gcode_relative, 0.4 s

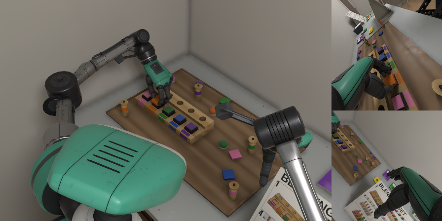R 418 -112 360, 0 -1 -100, 91 42 0, 96, tips 15 -12 123, 21 106 124, 4 106 125, -13 107 122, -28 104 102. L 507 477 65, -1 -1 -100, -14 99 -1, 27, tips 14 -24 124, 24 -66 125, 5 -66 125, -10 -43 56, -22 -41 51. Base. Camera -60 -443 1009, 40 61 -68, 83 -56 -2

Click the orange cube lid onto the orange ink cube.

T2 G91 G1 X0.3 Y0.1 Z-5.4 A0.0 B0.0 C0.0 S27.6
T2 M100 (thumb) -5.8 43.7 19.1
T2 M100 (index) 3.8 -24.5 9.1
T2 M100 (middle) 0.1 -20.9 9.0
